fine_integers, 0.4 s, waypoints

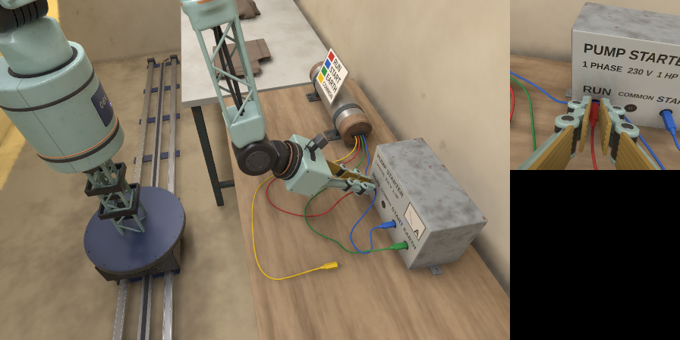R 872 -477 71, 83 1 -56, 1 -100 0, 13. Camera 554 -990 740, 5 68 -73, 99 -15 -8
87158,-47690,7102,-27663,-114,-14761,1293

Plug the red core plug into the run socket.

88188,-47680,7101,-27636,-119,-14877,28
